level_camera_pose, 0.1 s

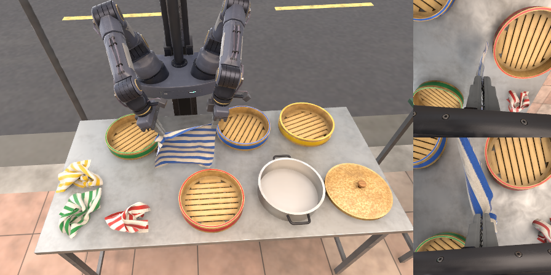R -192 778 704, 34 94 2, -8 5 -100, 2. L 10 762 721, -21 98 -2, 8 0 -100, 2. Base. Camera 1796, -2 76 65, 100 2 0
R452695426534594502492505400002 L503690430479598498508500400002 B500500500

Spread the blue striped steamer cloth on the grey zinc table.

R452695426534594502492505400000 L503691430479598498507500400000
